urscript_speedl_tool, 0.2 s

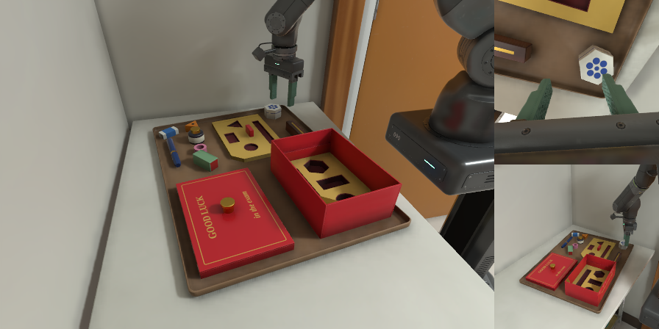R 95 364 853, 0 100 0, -65 0 76, 62. Base. Camera 433, -1 58 82, 100 2 0

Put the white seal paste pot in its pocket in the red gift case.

speedl(in_tool([0.021, 0.076, 0.012, 0.00, 0.00, -0.13]), a=5)
rq_move(111)
set_base([0.000, 0.000, 0.00])
